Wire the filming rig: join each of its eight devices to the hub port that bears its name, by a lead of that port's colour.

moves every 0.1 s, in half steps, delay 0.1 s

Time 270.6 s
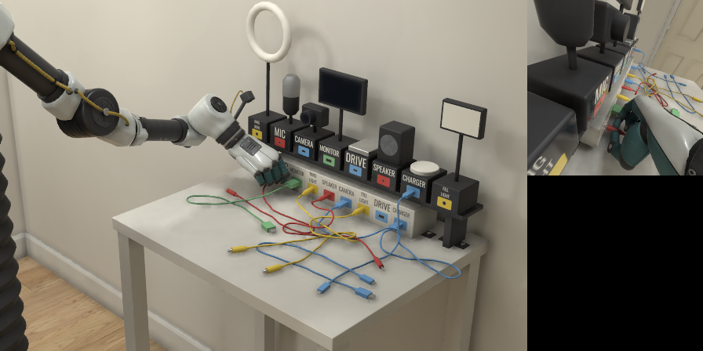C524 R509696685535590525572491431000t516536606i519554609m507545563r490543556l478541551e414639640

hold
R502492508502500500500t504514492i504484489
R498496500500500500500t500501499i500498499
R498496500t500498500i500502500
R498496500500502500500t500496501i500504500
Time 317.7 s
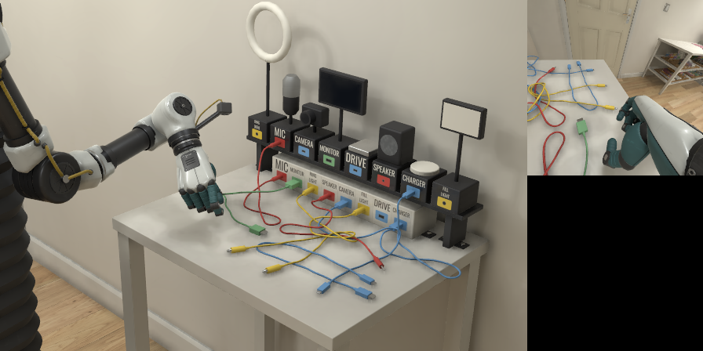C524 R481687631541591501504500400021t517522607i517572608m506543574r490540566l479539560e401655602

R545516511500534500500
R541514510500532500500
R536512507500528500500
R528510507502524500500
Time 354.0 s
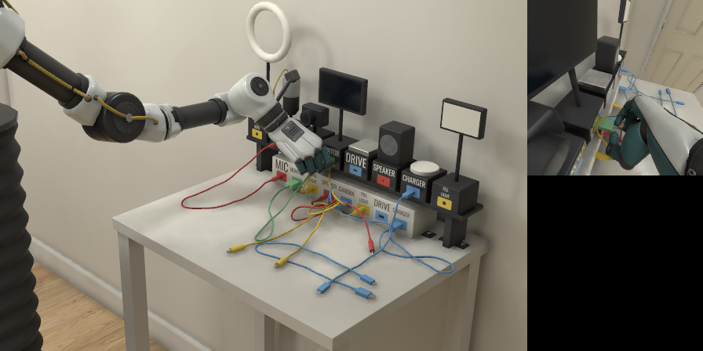C524 R531678662533589531567501426007t517531606i518562607m507544570r490541562l479540555e429634622

R502492502502496498500t500497500i500503500m499499504r500500502
R507492507501494496500i500499500r500500502l500500501
R510494510501492496500m500500502
R511494512504492497500r500499501
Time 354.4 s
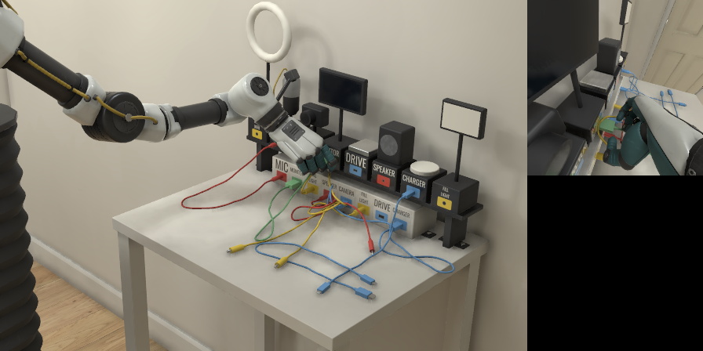C524 R531677663534588532569500428018t517524607i517571607m506543574r490541565l479539559e429633622

R506494507
Rr500500501
hold
hold
R498498498502496498500t500505500i500495500
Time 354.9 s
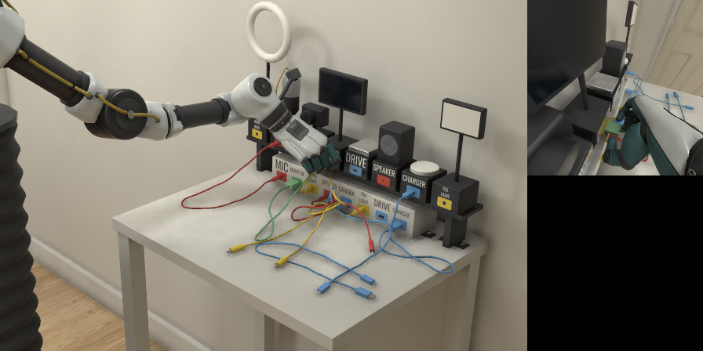C524 R533677664534588535571500430018t517524607i517570607m506543574r490540566l478539560e430632622

R500500498501492496500
R499500496502494498500
Ri500495500
R496494501t500501500i500495500
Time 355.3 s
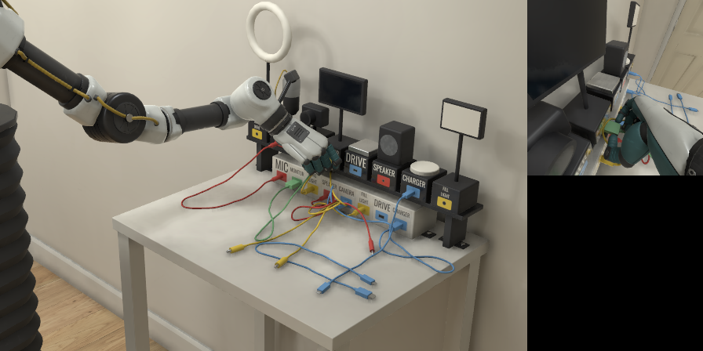C524 R533678664534587537574500433012t517528607i517566608m506543574r490540566l478539560e430633621

Rt500502500
R491496496t500503500i500497500
R486496491i500500499
R482498483498500500500t501508496i502490495m500500499r500500499l500500499
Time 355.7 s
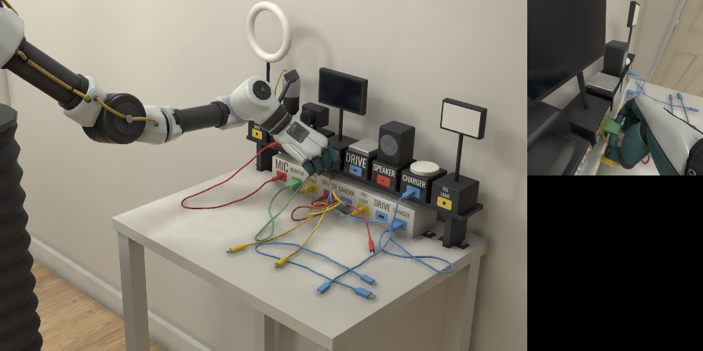C524 R533677664534587537574500433009t517530607i518564609m506543574r490540566l478539560e429634620

R478498480496502503500t502518490i504480488m500500497r500500497l501500497
R468498472491504508500t503524485i505475483
R458500466488504511500t502518490i503483490m500500497r500500497l501501497
R456504464486504513500t502515493i502487494m500500497r500500497l501501497
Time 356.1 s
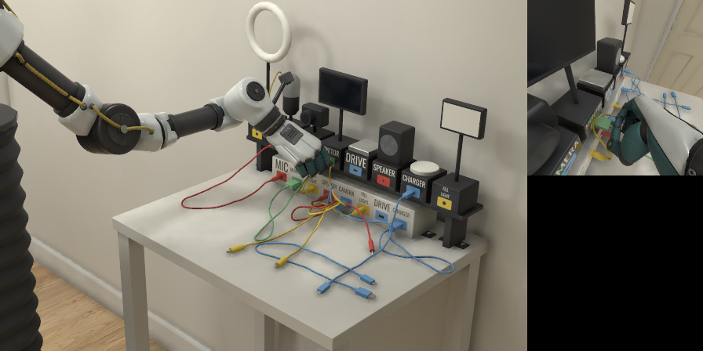C524 R529678660532589534573500432000t518540602i520552602m506543572r490540564l479539557e427638616

R459508468486504513500t499493504i498503505m500500503r500500502l500500502
R473504479489502508500t499497503i499499504r500500504l500499504
Rt499498502
Ri500498501l500500502
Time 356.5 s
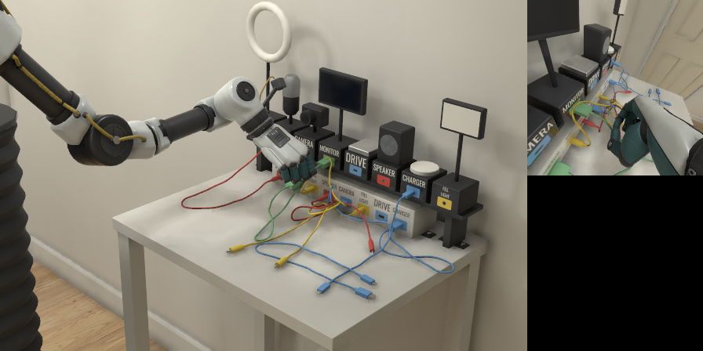C524 R521680653525594525571499430000t518538605i519553607m506543573r490540564l479539558e424642612

Rt500497500i499505500
R503486504504498497500t500486501i498517499
R510472508509496492500i498517500
R522468518510496490500
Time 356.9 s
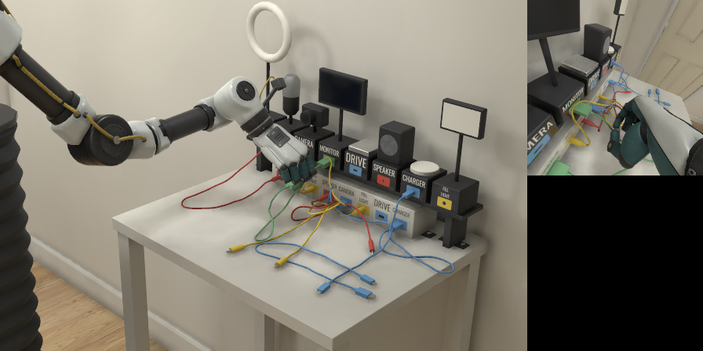C524 R521679653525593525572499430001t517535606i518558608m506543574r490540566l479539560e424641612

R530474527512496489500t500496499
R535484534511496492500
R536492535507496493500
R531500530
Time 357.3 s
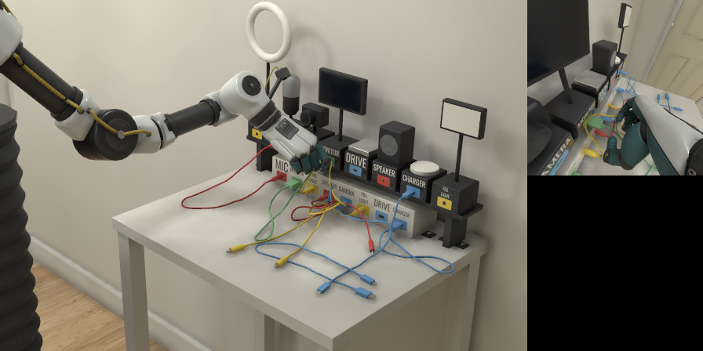C524 R528675659531589533574500433017t517524606i517570608m506543574r490540566l479539560e427638614

R521508522504498497500
R511512514
R504514507
R500508502
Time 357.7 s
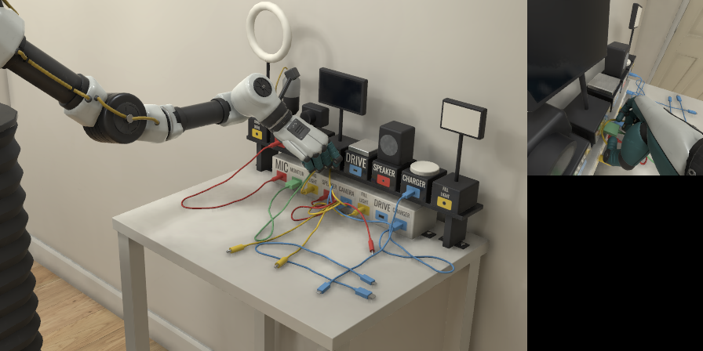C524 R533677664532588536575500434017t517524606i517570608m506543574r490540566l479539560e430633621

hold
hold
Rt500503500i500497500
Rt500505500i500495500
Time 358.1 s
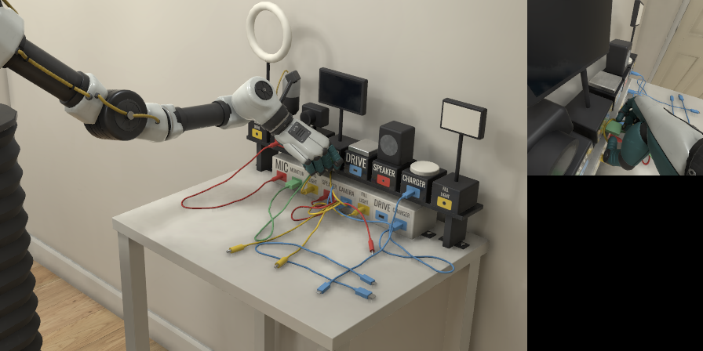C524 R534678665532588536575500434017t517524606i517569607m506543574r490540566l479539560e430632622

hold
Ri500496500
Rt500502500i500495500
hold
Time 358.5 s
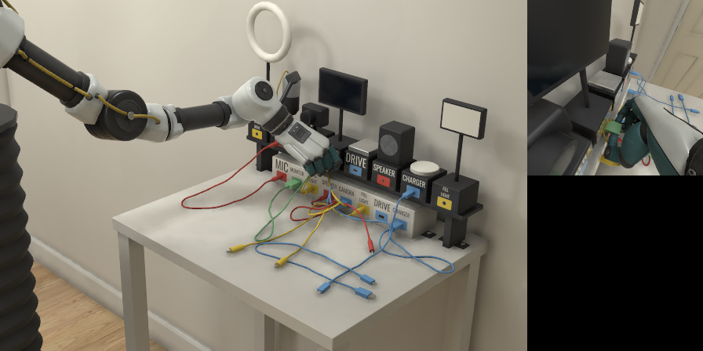C524 R534678664532588536575500434010t517529606i518564608m506543574r490540566l479539560e430632621

R496496501t500497500i501495500
Rt501506497i502492496m500500499r500500499l500500499
Rt502517492i503484490m500500497r500500497l500500497
Rt503526487i505477484l501500497
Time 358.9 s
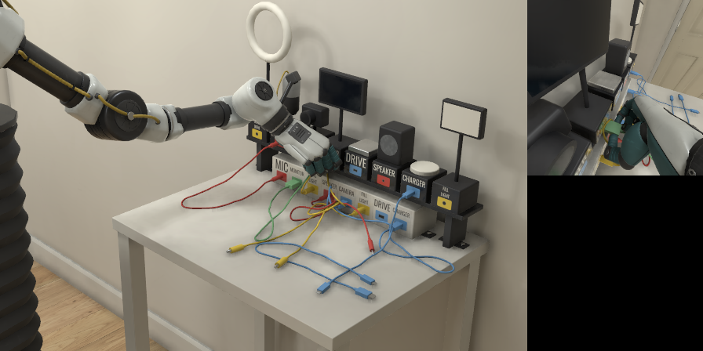C524 R534679664532588536575500434008t518529606i518561608m506543574r490540566l479539559e430632621

Rt503526486i505477484m500500497r500500497
Rm500500497r500500497l501501497
Rm500500497
R496494499t503525485i505476484m500500497r500500497
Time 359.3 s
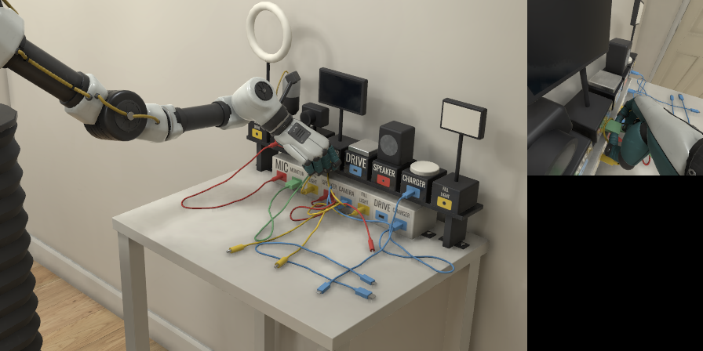C524 R533679665532588536575500434006t518532606i518561607m506543569r490540562l479539556e430633621

R495494495m500500497r500500497l500500498
R493494495500506498500
R491494496500514498500t503525484i505475483m500500497r499501497l500500498
R491494494500514500500
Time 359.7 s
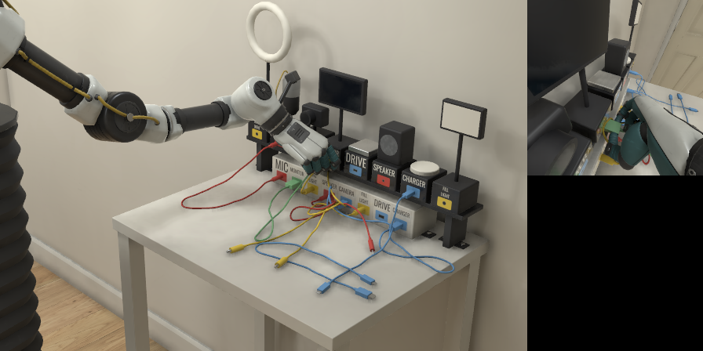C524 R533678664533588535573500432005t518532606i518562608m506544566r491540559l479540553e430633621

R491496494500506500500
R492496491500494500500t503526483m500501498r500501499l500501499
R494496489500484498500
R492496489500492498500
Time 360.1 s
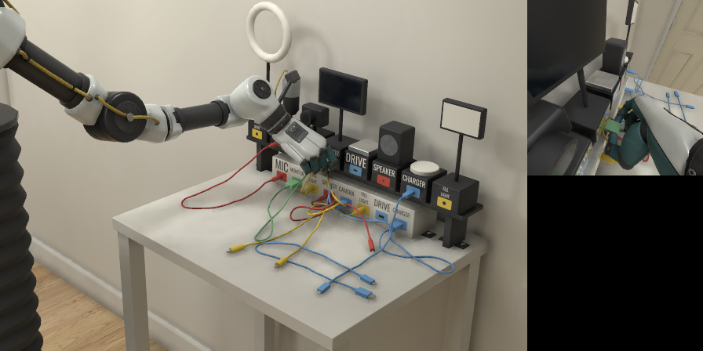C524 R533678664533588535573500432006t519532607i518561608m506544564r490541557l479540552e429633622

R490494492500508500500r500501499l500501499
R493494497500510500500
R494496499
hold
